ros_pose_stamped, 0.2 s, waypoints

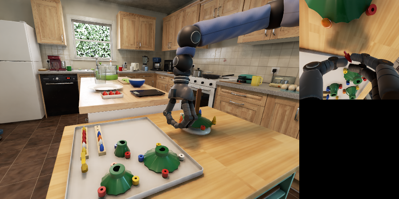R 660 -182 64, -15 21 -97, -98 8 17, 3, tips 0 -15 158, 15 12 160, -15 9 159. Base. Camera 370 261 318, 69 -67 -26, -69 -72 3
pose: {position: {x: 0.6600, y: -0.1822, z: 0.0637}, orientation: {x: -0.667, y: 0.734, z: 0.127, w: 0.015}}
gripper: {position: 0.0029}
thumb: {thumb_x: 0.0000, thumb_y: -0.0149, thumb_z: 0.1580}
index: {index_x: 0.0152, index_y: 0.0123, index_z: 0.1602}
middle: {middle_x: -0.0152, middle_y: 0.0087, middle_z: 0.1590}
base: {forward: 0.0000, left: 0.0000, turn_left: 0.000}

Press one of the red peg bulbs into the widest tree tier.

pose: {position: {x: 0.6912, y: -0.1581, z: 0.0649}, orientation: {x: -0.605, y: 0.779, z: 0.157, w: 0.041}}
gripper: {position: 0.0001}
thumb: {thumb_x: 0.0000, thumb_y: -0.0137, thumb_z: 0.1573}
index: {index_x: 0.0152, index_y: 0.0094, index_z: 0.1586}
middle: {middle_x: -0.0152, middle_y: 0.0093, middle_z: 0.1589}
